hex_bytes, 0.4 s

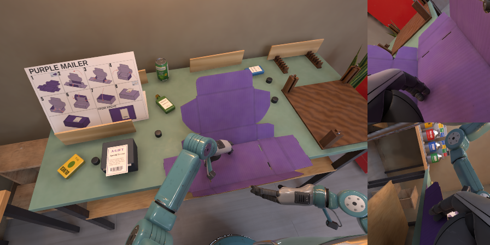R 269 686 209, -35 76 55, -93 -32 -16, 96, tips 15 -12 123, 21 106 124, 6 104 126. L 112 699 337, -5 100 8, -86 0 -51, 91, tips 15 7 124, 21 -100 125, 4 -98 125. Base. Camera 1517, -3 81 59, 100 4 0

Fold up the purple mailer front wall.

6EA96989D8E0ABF9FF0008008008008008008007E881E7FC8008008008008008001698017F38048008008008017E2803800800800
